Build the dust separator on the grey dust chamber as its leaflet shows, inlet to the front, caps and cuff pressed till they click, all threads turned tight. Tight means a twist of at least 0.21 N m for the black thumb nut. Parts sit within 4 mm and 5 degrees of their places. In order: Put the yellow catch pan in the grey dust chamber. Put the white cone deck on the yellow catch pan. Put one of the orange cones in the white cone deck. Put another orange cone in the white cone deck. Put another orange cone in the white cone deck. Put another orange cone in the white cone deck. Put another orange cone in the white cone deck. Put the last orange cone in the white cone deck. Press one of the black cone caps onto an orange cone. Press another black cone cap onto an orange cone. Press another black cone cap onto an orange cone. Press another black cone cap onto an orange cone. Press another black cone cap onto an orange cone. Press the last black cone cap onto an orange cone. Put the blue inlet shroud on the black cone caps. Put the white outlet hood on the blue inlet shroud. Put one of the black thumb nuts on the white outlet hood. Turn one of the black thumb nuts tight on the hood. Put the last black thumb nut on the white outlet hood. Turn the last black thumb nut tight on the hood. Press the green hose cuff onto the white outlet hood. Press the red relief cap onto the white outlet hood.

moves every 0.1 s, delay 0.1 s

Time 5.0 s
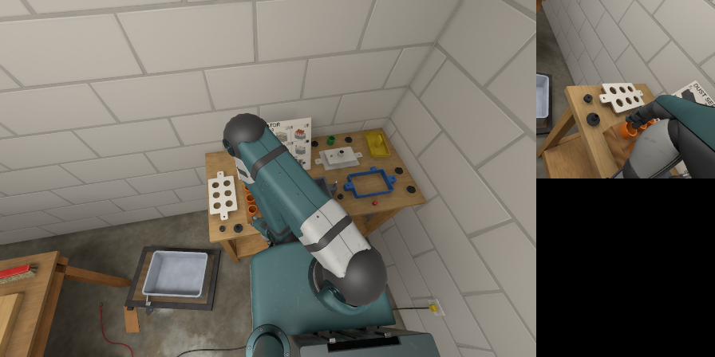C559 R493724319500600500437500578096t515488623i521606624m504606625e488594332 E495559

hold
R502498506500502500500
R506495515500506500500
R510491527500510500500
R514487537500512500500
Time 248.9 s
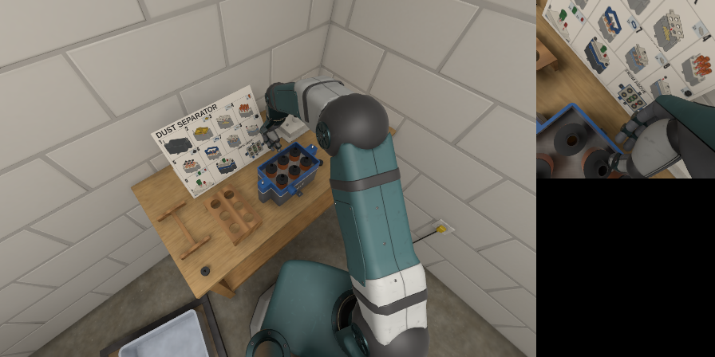C558 R507664386537588471442547567014t515532624i522562625m504561625e531562310 E521558

R511460465
R511467468
R508484476
R505499484
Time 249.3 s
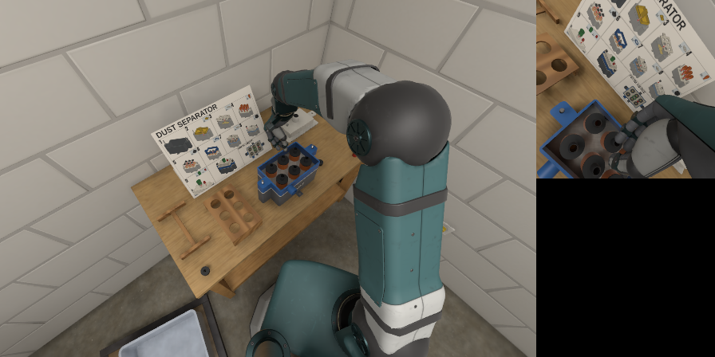C558 R512648372537588471442546567014t515532624i522562625m504561625e535548295 E521558

R502504493
R501502498
hold
hold
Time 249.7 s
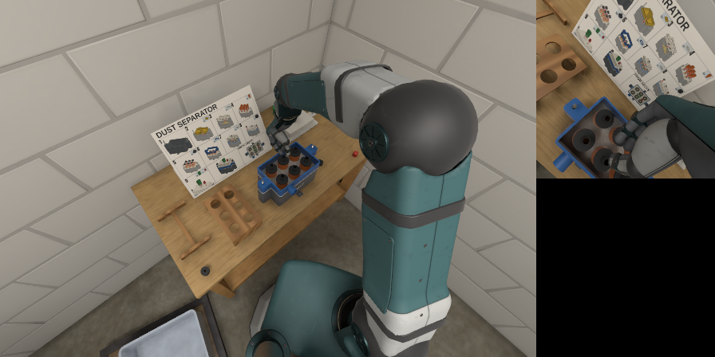C558 R513648368537588470442547567014t515532624i522562625m504561625e536546292 E521558

hold
hold
R499500500
R498500500
hold
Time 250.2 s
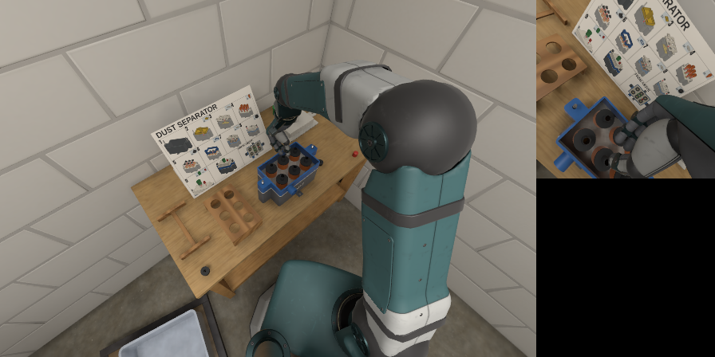C558 R513648368537588470442547567014t515532624i522562625m504561625e536546292 E521558

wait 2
Rt500498501i500502501
Rt500489503i499513503m500493494
Rt500474503i497528502m501482476
Rt500463499i496537498m502482461
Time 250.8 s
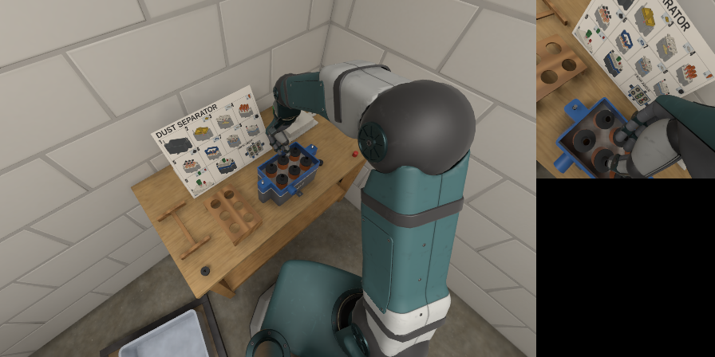C558 R513648368537588470442547567022t515526626i521569628m504557622e536546292 E521558

Rt500466496i494531495m502490463
Ri496518496m501500474
Rm500501487
Rm500500493
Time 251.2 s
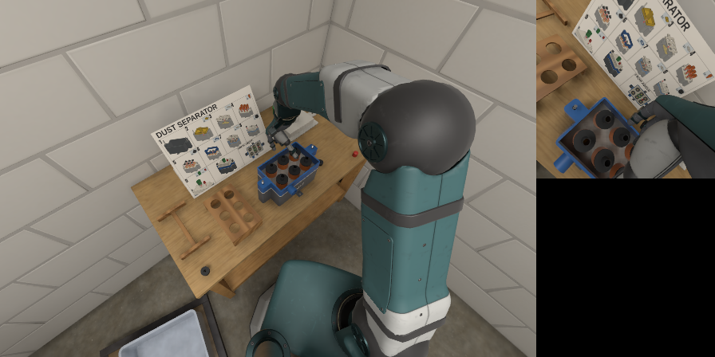C558 R512648368537588470442547567069t515490623i515605624m506544579e536546292 E521558

hold
R501500500
B500500495
B500500483
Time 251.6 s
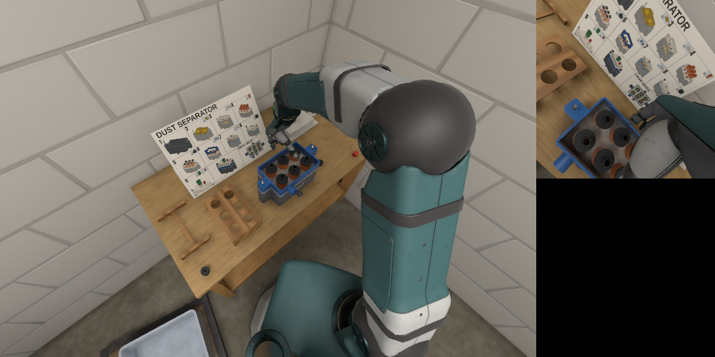C558 R513648368537588470442547567071t515488623i515605624m506543574e536546292 E521558

B500500466
R502500501 B500500451
B500500440
B500500432
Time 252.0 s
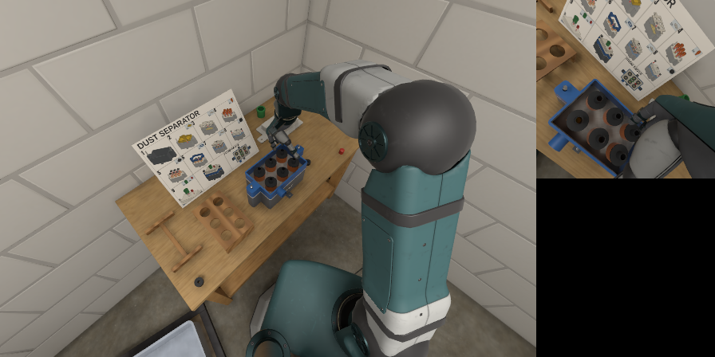C558 R513648368537588470442547567071t515488623i515605624m506543574e535546292 E521558

B500500426
R501499500 B500500424
B500500425
B500500431
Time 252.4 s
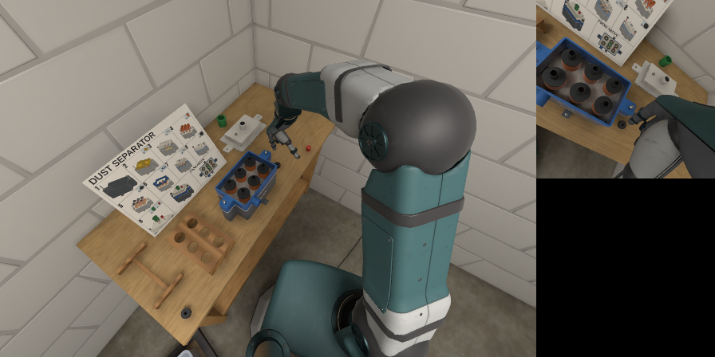C558 R513648368537588470442547567071t515488623i515605624m506543574e535546292 E521558

B500500439
B500500451
R499500500 B500500464
B500500480
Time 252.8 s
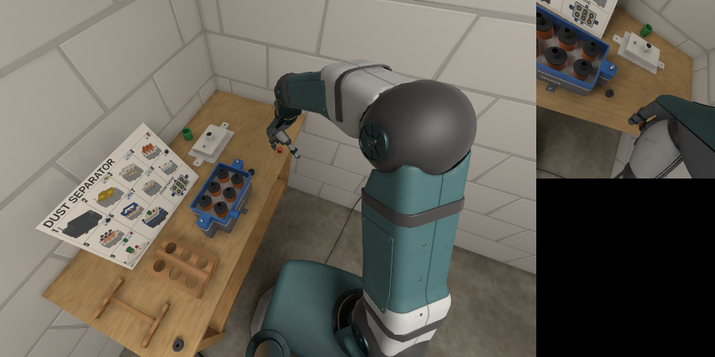C558 R513648368537588470442547567071t515488623i515605624m506543574e535546292 E521558

R499500499 B502500493
R499500499 B509500500
B519500501
B531500501
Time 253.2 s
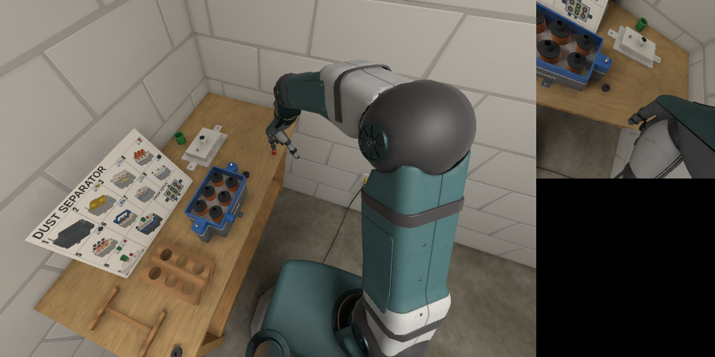C558 R513648368537588470442547567071t515488623i515605624m506543574e536546292 E521558

B541500500
B550500500
B557500500
B563500500
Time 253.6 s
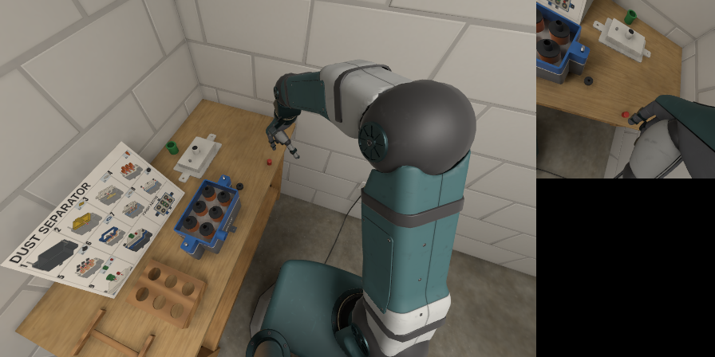C558 R513648368537588470442547567071t515488623i515605624m506543574e535546290 E521558

B567500500
B569500500
B570500500
B569500500
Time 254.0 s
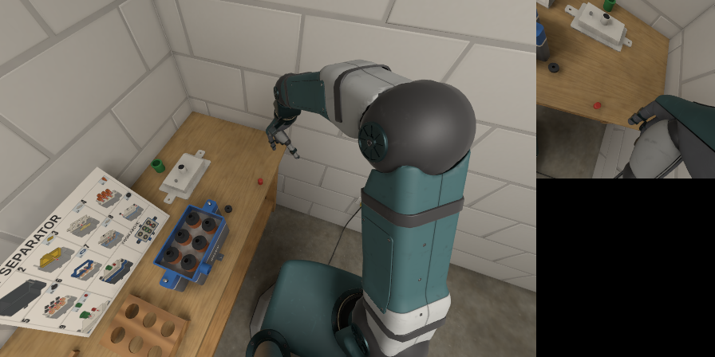C558 R513648368537588470442547567071t515488623i515605624m506543574e535546289 E521558

B566500500
B560500500
B554500500
B546500500
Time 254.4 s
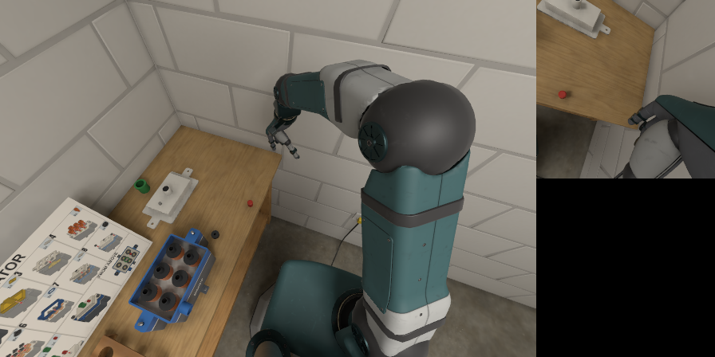C558 R513648368537588470442547567071t515488623i515605624m506543574e535546289 E521558

B536500500
B525500499
B514500500
B505500501
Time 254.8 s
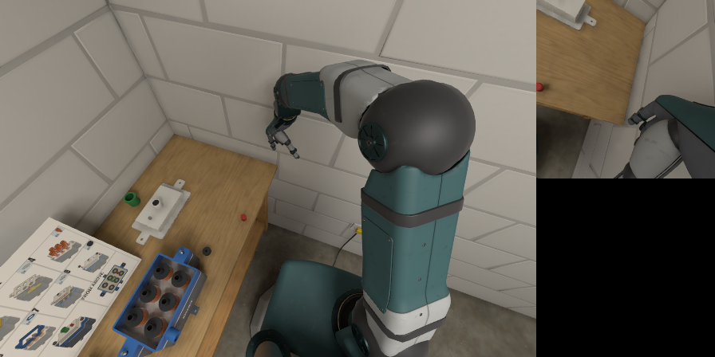C558 R513648368537588470442547567071t515488623i515605624m506543574e536546291 E521558

B500500506
B499500514
B500500524
R499500500 B500500532
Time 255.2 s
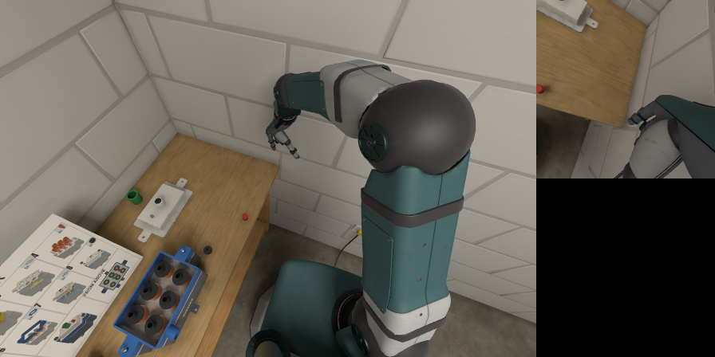C558 R513648368537588470442547567071t515488623i515605624m506543574e537546292 E521558

B500500539
B500500546
B500500553
R500500500 B500500559
